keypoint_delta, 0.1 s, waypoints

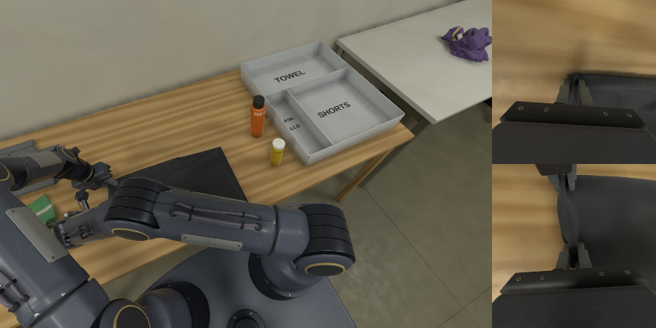R -444 757 251, -5 87 50, 89 -19 42, 15. L -507 758 365, 13 98 16, 89 -18 42, 16. Base. Head -25 59. Camera 775, 0 86 51, 100 0 0

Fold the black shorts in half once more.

R504501501503500501493503496 L504502503493502495507498502 B500500500
